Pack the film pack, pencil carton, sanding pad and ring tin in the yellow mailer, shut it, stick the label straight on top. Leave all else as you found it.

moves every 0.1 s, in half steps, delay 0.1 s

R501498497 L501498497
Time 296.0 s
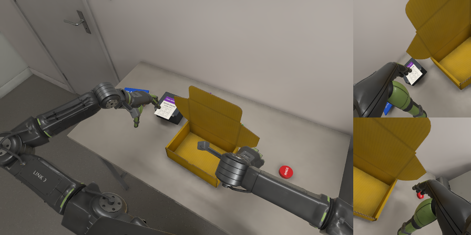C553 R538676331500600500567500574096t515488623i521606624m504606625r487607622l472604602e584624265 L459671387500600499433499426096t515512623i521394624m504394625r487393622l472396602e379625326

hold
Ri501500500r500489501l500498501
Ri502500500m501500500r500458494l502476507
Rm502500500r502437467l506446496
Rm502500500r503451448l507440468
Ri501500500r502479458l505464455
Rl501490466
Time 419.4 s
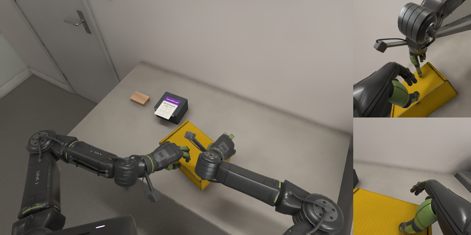C553 R522692361484590541580487558081t516498624i524594626m506594625r490540566l479539559e575655288 L491681341532592524426539446020t515470624i524436626m507435626r490460566l478461559e384649343

Rt497502501 L499500498
hold
R500498500 L497500508t500502501i500498500m500499500
R499480498t496502500 L487504522503496497500
R499462498499496498500t498504500i500496500m500495500 L479508543506490493500t500502500
R501454497499486503500t501503500 L467512563508484493500
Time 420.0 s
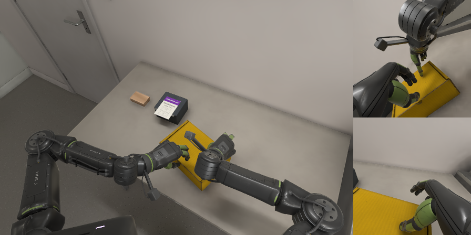C553 R522689361485590541580487559079t514501625i524594626m506594625r490540566l479539559e575653288 L489683344532591525427541445023t515472625i524434626m507434626r490460566l478461559e381650341

R505462496496478506500i500496500m500495500 L461514576510482492500e454518477
R507476495495472509500t501502500i500496500m500495500 L457516582512482491500e455516475
R507490495494468511500i500496500m500495500 L458518584512482491500e460520475
R507494497494466513500t500502500i500496500m500495500 L459518585511480489500e465524477
R507494497494466511500t500502500i500496500m500495500 L459514585513480488500e475522480
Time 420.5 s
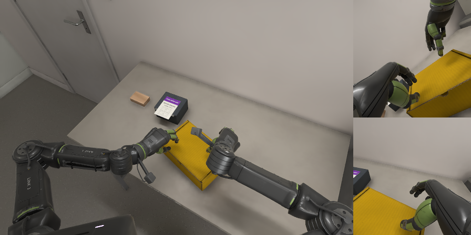C553 R523683361470590531564495576067t515504625i524587626m506585625r490540566l479539559e583650278 L479687366534586539441551438024t515473624i524434626m507434626r490460566l478461559e370656335

R507494497492466512500t500502500i500496500m500495500 L461516585513480490500
R507492497492468512500t500502500i500495500m500495500 L459516585512482491500
R507494497494468511500t500502500i500495500m500495500 L460516583511482489500
R503494497496470510500t500503500i500495500m500495500 L463516580512482491500
R503494497497478508500i500495500m500495500 L470518570510484492500
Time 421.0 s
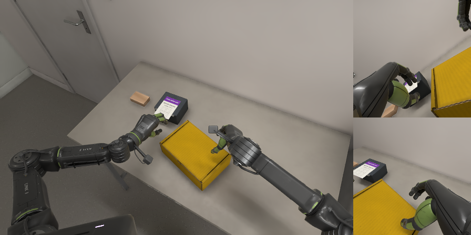C553 R524682360454588513538506592057t515507625i524579626m506577625r490540566l479539559e587649271 L468692390534578553457563435024t515473624i524434626m507434626r490460566l478461559e366662331

R501494497498486505500t500503500i500495500m500495500 L481520555506488493500e512520502
R501496497t500503500i500495500m500495500 L495524536e516514507
Rt500504500i500494500m500495500 L506520519502498499500
Rt500505500i500494500m500495500
Rt500505500i500494500m500495500 L502498499
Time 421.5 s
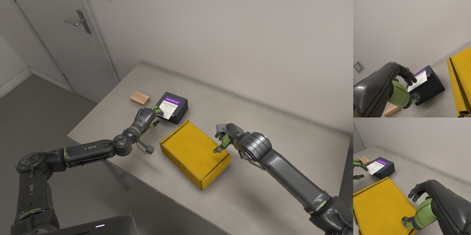C553 R524681359450586507529509595043t515512625i524571626m506569625r490540566l479539559e587649271 L466698402532575558464567435024t515473624i524434626m507434626r490460566l478461559e369666332

R499498498t500506500i500494500m500495500
Rt500506500i500494500m500495500
Rt500507500i500494500m500495500 L499498498
Rt500507500i500494500m501495500
Rt500507500i500494500m501495500 L501498497
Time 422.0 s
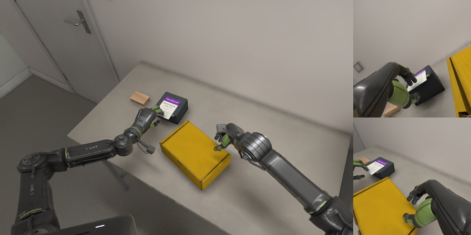C553 R524681359450586508530509595025t515521625i524561626m506561625r490540566l479539559e587649271 L466697402532574559464567435024t515473624i524434626m507434626r490460566l478461559e369666332

Rt500507500i500494500m500495500
Rt500507500i500494500m500495500
Rt500507500i500493500m500495500
Rt500507500m500495500
Rt500507499 L500498500
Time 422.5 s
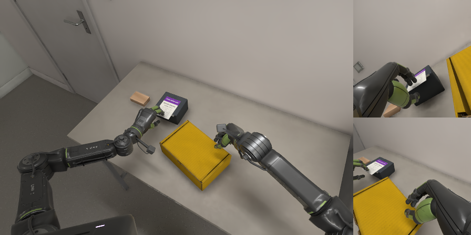C553 R524681359450586508530509595006t515532625i524552626m507553626r490540566l479539559e587649271 L466697402532574559464567435024t515473624i524434626m507434626r490460566l478461559e369666332

Rt500507499 L506498510
Rt500506500 L513498523
Rt500505500 L516498528
Rt500502499m500499499 L514498524t500495500i500505500m500506500
Rt501508497i499496498m499495498r500500499l500500499 L508496514i500506500
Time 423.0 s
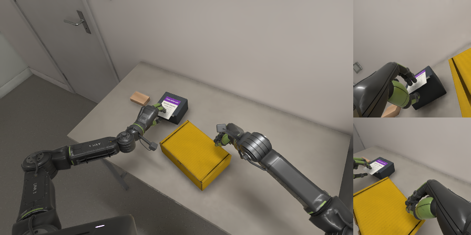C553 R524681359450586508530509595000t515540625i524551626m506551626r490540566l479539559e587649271 L469698407532574559464567435023t515473624i524434626m507434626r490460566l478461559e374667334

Rt502517493i497491496m499491495r500500497l500500497 Lt500495500i500506500m500506500
Rt501514495i498493497m499493497l501500497 L499494496t500496500i500506500m500506500
Rt500504499i499498499m500499499r500500497 L498494494t500496500i500506500m500506500
Rt500502500i499499500r500500497l500500498 L499494496t500496500i500506499m500506499
Rt500502499r500500497l500500498 L499494496t500495500i500506499
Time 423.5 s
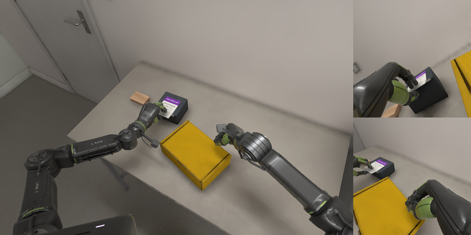C553 R524681359450586508530509595000t515542624i524550625m506549625r490540562l479539556e587649271 L469697408532574559464567435006t515465624i524444626m507444626r490460566l478461559e374666334

Rm500499500r500501498l500501498 Lt500495500i500505500m499501499
Rl500501499 L499496496t500494500i499501500
Ri500498499 Lt500494498i498504498m499505498
L499496498t501489496i498507497m500508497r500500498l501499498
Rl500500501 L501486504t502485493i497512495m499511495r500500497
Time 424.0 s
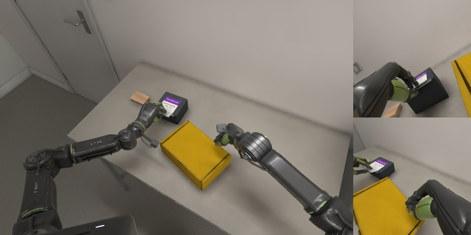C553 R524681359450586508530509595000t515541624i524550625m506550625r491541560l479541554e587649271 L469696408532574559464567435000t515461624i524445626m506445626r490460566l478461559e374666334

L505474507t502487494r500500497l501499497
L506464510t501487495r500500497
L508458514m500509496r500500497l500500498e510472513
L509456516r500500497l500500498e512468514
Rr499500500 L509454518r500500497l500500498
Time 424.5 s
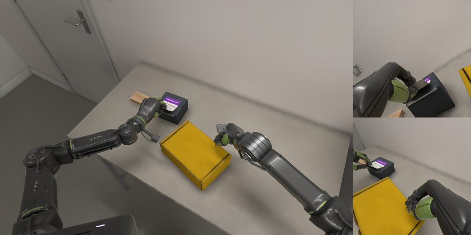C553 R524681359450586508530509595000t515541624i524550625m506550625r490541560l478541555e587649271 L471689411532574559464567435000t515459623i523448625m506448625r490460561l479460555e376660337

L510446520r500499497l500499498
L513438521
L519436514500502500500r500499498l500499498
L522442502502504499500
L527460472502506499500e507476506
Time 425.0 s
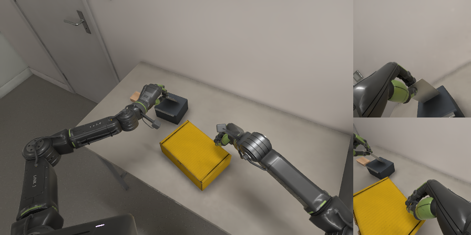C553 R524681359450586507530509595000t515541624i524550625m506550625r490541560l478541555e587649271 L475674416533574558464567435000t515459623i523448625m507448625r490459557l478459552e380652340

L534480441502510499500r499499499l500499499
L537494425502512499500
L535498421501512497500
L536498423501512497500
L536500423502514499500
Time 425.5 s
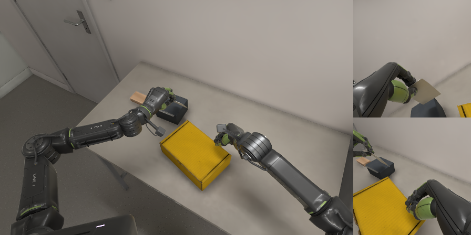C553 R524681359450586508530509595000t515541624i524550625m506550625r490541560l478541555e587649271 L484670400539573556459568440000t515459623i523448625m507448625r490458556l478458551e380653340

L538500422502514499500e508504503
L536498423502512499500e513500506
L538498422502512499500
L538498422501514497500
L536498423501514497500
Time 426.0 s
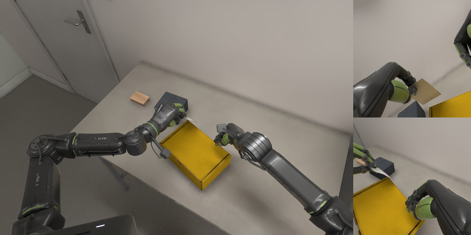C553 R524681359450586508530509595000t515541624i524550625m506550625r490541560l478541555e587649271 L495670379546572552452570446000t515459623i523448625m507448625r490458556l478458551e384655342

L535498426502512499500
L529498439502510499500
L522498452500508500500e522500506
L511498474e510498504
L503498490t501489496r500499499e505498502
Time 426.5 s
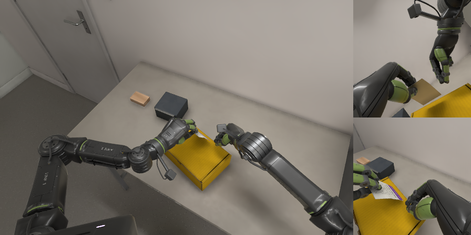C553 R524681359450586508530509595000t515541624i524550625m506550625r490541560l478541555e587649271 L503670363551571548448570452000t515459623i523448625m507448625r490458556l478458551e390657343

hold
hold
L500506500503500501500
L502514499506498504500
L495522493
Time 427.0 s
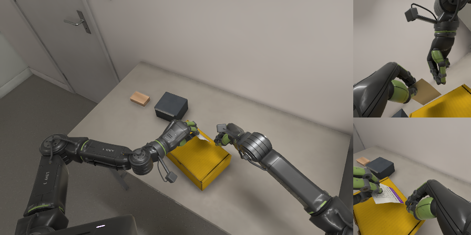C553 R524681359450586508530509595000t515541624i524550625m506550625r490541560l478541555e587649271 L504671363551571549448571452000t514459623i523448625m507448625r490457555l478458551e391657343

L488528486
L479530480
L474528478
L477528479e483516490
L483524483e488512492
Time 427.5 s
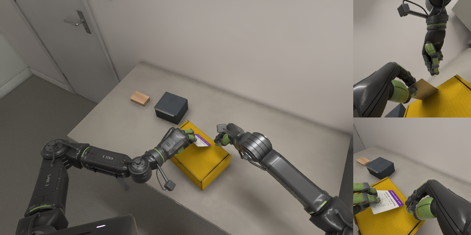C553 R524681359450586508530509595000t515541624i524550625m506550625r490541560l478541555e587649271 L499679359550571550447571453000t514459623i523448625m507448625r490457555l478458551e387663341

L490514491e493508494
L496504495e499502498
hold
hold
R491500510 L496506495500498500500
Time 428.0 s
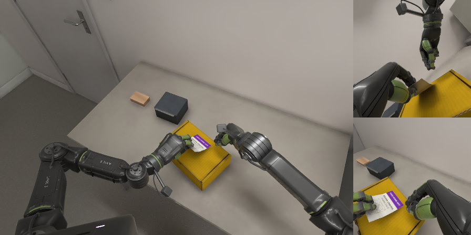C553 R524681359450586507530509595000t515541624i524550625m506550625r490541560l478541555e587649271 L498682357550571550447571453000t514459623i523448625m507448625r490457555l478458551e386664340

R483504522 L493516492
R476508531e483498533 L490526491
R474508536 L490528491t500489496m499509495
R471508540 L493526492
R472510537 L494524496
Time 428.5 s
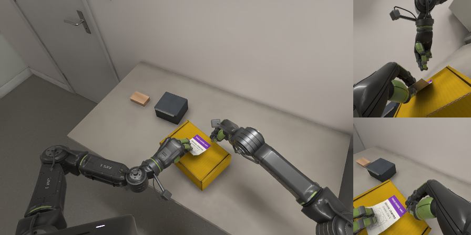C553 R519683367450586507529509595000t515541624i524550625m506550625r490541560l478541555e582649280 L496688355549571551448571452000t514459623i523448625m507448625r490457555l478458551e384669338

R476508531 L497514497
R482504525
R490502513
hold
hold
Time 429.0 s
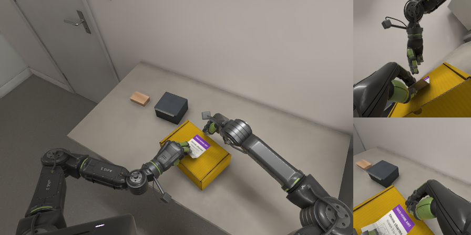C553 R514685374450586507529509595000t515541624i524550625m506550625r490541560l478541555e578650285 L496691355549571551448571452000t514459623i523448625m507448625r490457555l478458551e384670337

hold
hold
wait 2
R501496497
hold
hold
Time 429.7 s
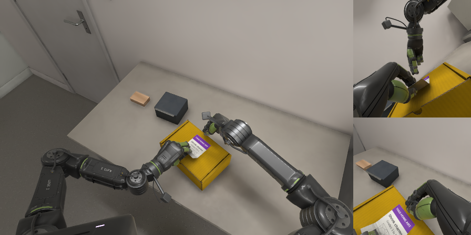C553 R515685374450586507530509595000t515541624i524550625m506550625r490541560l478541555e578650285 L496691355549571551448571452000t514459623i523448625m507448625r490457555l478458551e384670338

hold
R488502487
R478508477
R472512473
R472512474
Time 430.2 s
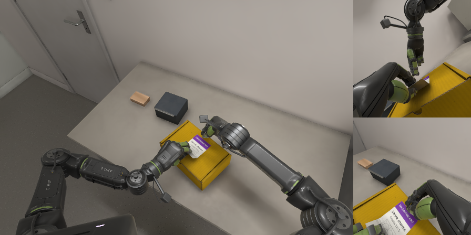C553 R511687370450586508530509595000t515541624i524550625m506550625r490541560l478541555e579651284 L496691355549571551448571452000t514459623i523448625m507448625r490457555l478458551e384670338

R480516482
R490522491
R496522495500498500500
R499516498 Lt499492497i499506497m499507496
R501508497 L500496500t500497499i500502499m500502499
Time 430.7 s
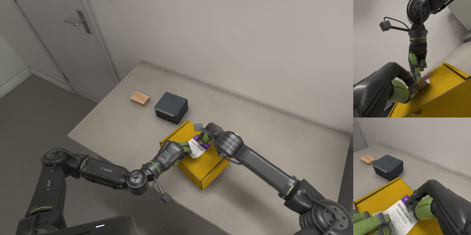C553 R509692368450586508529508595000t515541624i524550625m506549624r490541560l478541555e578654284 L496691355549571551448571452000t514459623i523448625m507448625r490457555l478458551e384670338

L503494501t500501500i500499500m500499500
L503492503t500503500i500497500m500497500
R499506498 L503492501t500505500i499495500m500495500
L493494494497500503500t500510501i500491501m500490500r500501504l501502503
L485494484493500509500t500511501m500492500l500501503
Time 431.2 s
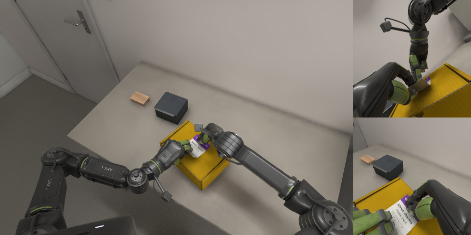C553 R509692368450586508529508595000t515541624i524550625m506548624r490541560l478541555e578654284 L496690355548572550447570452008t514465624i523442625m507442625r490458556l478458552e384669338

L478494477490500513500t501510501i501496500r500502506l500501504
L471496477487500512500t501507500i501495500m500495500e484468504
Rt500503499 L465498493484502509500t500510500i501487500m500488500r500500502l501502504
L459504510483506505500t500507500r500500502
L447510530480512499500r500500502l501501503
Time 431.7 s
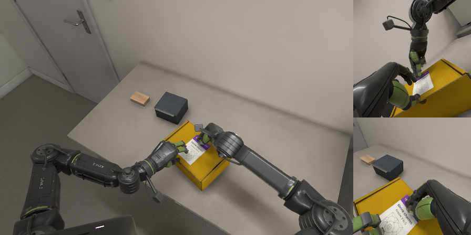C553 R509692368450586508529508595000t515541624i524550625m506548624r490541560l478541555e578654284 L488690353543581539440558445037t515480624i524428626m507428625r490459563l478461558e377661337

L442516545479514496500r500500502
L457522543483510494500r500500502
L477530533490504496500r500500502
Rm500501501 L495532519
R500504496 L502526510
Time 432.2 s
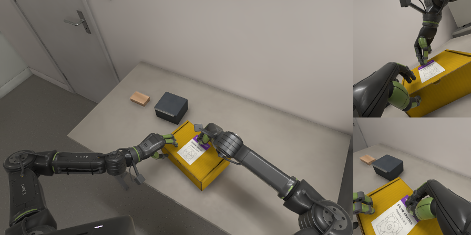C553 R508692368450586508529508595000t515541624i524550625m506547624r490541560l478541555e578654284 L478697362548584526438553442040t515481624i524425626m507426625r490460566l479461559e364659330

R490504485t500503499m500502501 L503512503
R477506475
R468506470
R465506467 Lm499501501
R464506465
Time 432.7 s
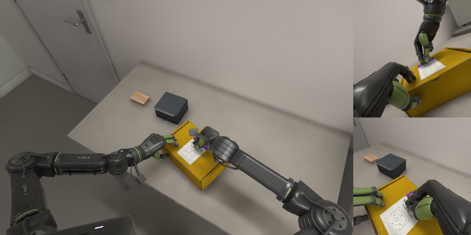C553 R503692363450586508529508595000t515541624i524550625m506549624r490541560l478541555e578655284 L479698362548583526438554443041t515481624i524425626m507425625r490460566l479461559e364660330

R464508463
R464508465
R464508465
R464506465
R465502467i499495499m500499501
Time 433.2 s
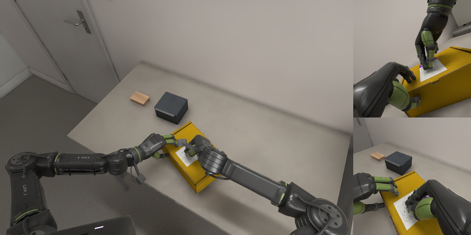C553 R494692354450586508529508595000t515541624i524550625m506549624r490541560l478541555e576656286 L479698362548583526438554443042t513482624i524425626m506425625r490460566l479461559e364660330

R478480477t500503499i499498499m500500501
R493456483i499499499 L501502497t503498500
R514436477500500500500t500495501i501508502m501508501r500500502l501499501 L498490494498500501500m500503500
R532432461t500480502i502521502m501524502r500499503l501499503 L493474492t501506500i500494500m500497500
R546432447t500473501i501531500m500532500r501498504l500499504 L490454496t500510500i500490500m500491500e489462500
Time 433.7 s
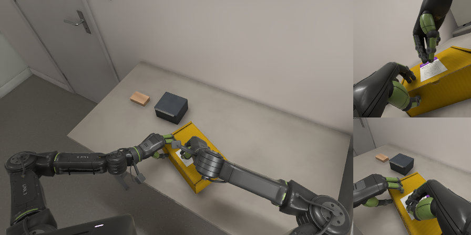C553 R494681348450586507529509595010t515534625i525558627m507559626r490541562l479540556e579650284 L478696362548584526438553442042t516482624i524424626m506425626r490460566l479461559e363659330

R553434440t500475499i500522499l500499503 L486444502
R546448447t500485499i498515498m500513499r500500502l500500502 L478438520
R531464464i499506499 L471436535
R515482483m500502500 L467436546
Rr500501501 L467440546
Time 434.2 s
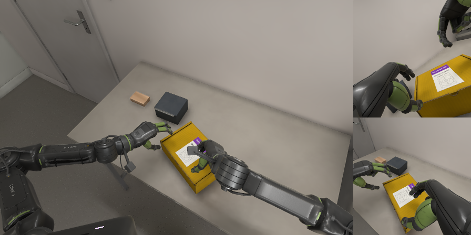C553 R505670337450586508529508595060t515509625i524584625m506584625r490540565l478539560e587644272 L472680369548584526438553442060t515491624i524416626m506416626r490460566l479461559e358646327

R499498498 L475452534
L484468519
L492482507
hold
hold
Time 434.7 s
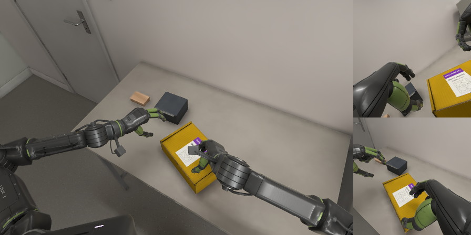C553 R504670337450586507529509595061t515509625i524584625m506584625r490540566l478539560e587644272 L468673374548584526438553442060t515491624i524416626m506416626r490460566l479461559e356640325

hold
R483512505
R464528512
R445544520e468518554
R436554523e461522559
R437554521
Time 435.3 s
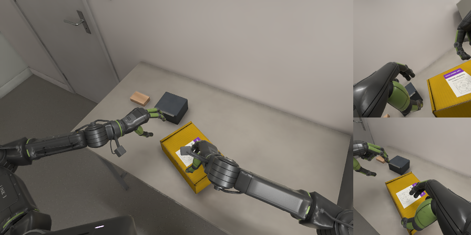C553 R496677340450586507529509595061t515509625i524584625m506584625r490540566l478539560e580648282 L468673374548584526438553442060t515491624i524416626m506416626r490460566l479461559e356640325

R450552516
R473552507 L501502497
R492542501
R501532497
R501522497
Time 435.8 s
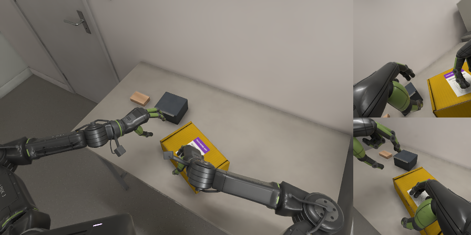C553 R487690343450586507529509595061t515509625i524584625m506584625r490540566l478539560e575655287 L467673374548584526438553442060t515491624i524416626m506416626r490460566l479461559e356640325

R501510497
R500504496
R500490496
R500470496
R506450493
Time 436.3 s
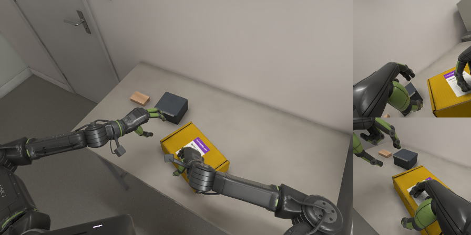C553 R487691343450586508529509595061t515509625i524584625m506584625r490540566l478539560e575654288 L468673374548584526438553442060t515491624i524416626m506416626r490460566l479461559e356640326

R514440486
R529438469
R542438455
R551438449
R551442449
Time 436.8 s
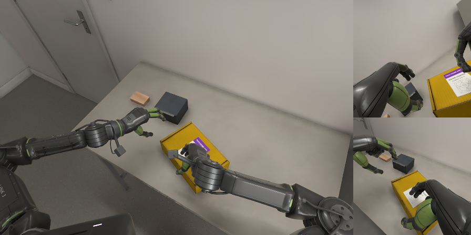C553 R494675337450586508529508595061t515509625i524584625m506585625r490540566l478539560e582645279 L468673374548584526438553442060t515491624i524416626m506416626r490460566l479461559e356640325

R540454460
R526470472
R512484487
hold
hold
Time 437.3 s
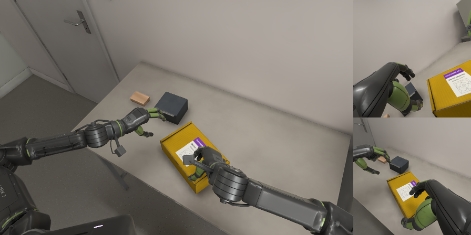C553 R502667329450586508529508595061t515509625i524584625m506585625r490540566l478539560e587641271 L468673374548584526438553442060t515491624i524416626m506416626r490460566l479461559e356640326

hold
hold
hold
hold
hold
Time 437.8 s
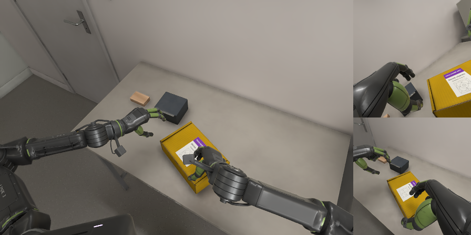C553 R501667329450586507529509595061t515509625i524584625m506585625r490540566l478539560e587641271 L468673374548584526438553442060t515491624i524416626m506416626r490460566l479461559e356640326

hold
hold
hold
hold
hold
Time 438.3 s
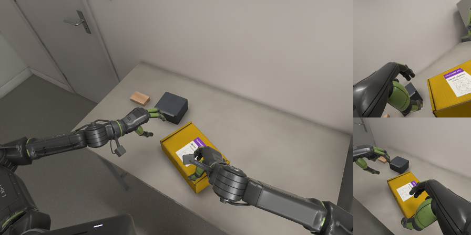C553 R501667329450586507529509595061t515509625i524584625m506585625r490540566l478539560e587641271 L468673374548584526438553442060t515491624i524416626m506416626r490460566l479461559e356640326

done
